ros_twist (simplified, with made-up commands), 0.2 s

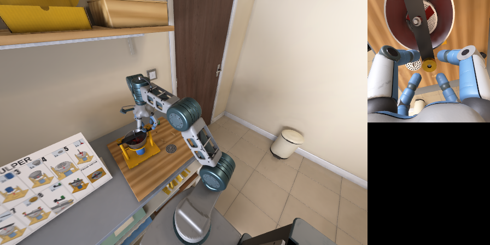R 531 -113 211, 0 0 -100, 45 -89 0, 52, tips 0 -35 158, 35 0 158, 0 36 158, -35 0 158. Base. Camera 1 104 702, 54 -52 -66, -70 -72 0

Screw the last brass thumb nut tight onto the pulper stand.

twist: {linear: {x: 0.002, y: 0.000, z: 0.000}, angular: {x: -0.01, y: 0.01, z: 2.18}}
gripper: {position: 0.052}
thumb: {thumb_x: 0.000, thumb_y: 0.000, thumb_z: 0.000}
index: {index_x: 0.000, index_y: 0.000, index_z: 0.000}
middle: {middle_x: 0.000, middle_y: 0.000, middle_z: 0.000}
ring: {ring_x: 0.000, ring_y: 0.000, ring_z: 0.000}
cmd_vel: {linear: {x: 0.000, y: 0.000}, angular: {z: 0.00}}
